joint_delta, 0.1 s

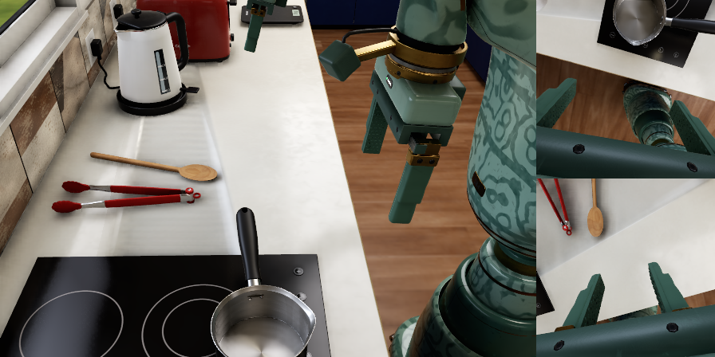R joints 117 22 -92 71 132 -116 92, 596 -146 276, 23 -5 -97, -9 -100 3, 53. L joints 141 61 -107 96 158 -131 86, 452 365 329, 11 0 -99, 5 -100 1, 110. Torso joints 339. Camera 590 805 654, -2 -80 -60, -100 2 1

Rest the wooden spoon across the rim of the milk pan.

R468461505471347586496491 L515551507533466500504500
